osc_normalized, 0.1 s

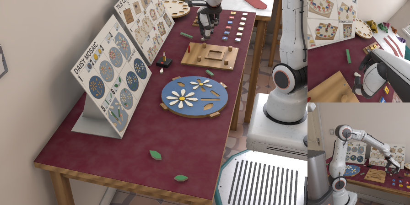R 472 -363 16, -6 13 -99, 41 -90 -14, 14, tips 24 42 154, 24 92 157, 9 62 105, -14 58 94, -30 56 85. Base. Camera 140 1365 969, 26 -75 -61, -95 -31 -3

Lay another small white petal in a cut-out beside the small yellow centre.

[0.000, 0.000, 0.000, 0.000, 0.000, 0.000, 0.80, 0.000, 0.000, 0.000, 0.000, 0.000, 0.000, 0.000, 0.000, 0.000, 0.000, 0.000, 0.000, 0.000, 0.000, 0.000, 0.000, 0.000, 0.000]
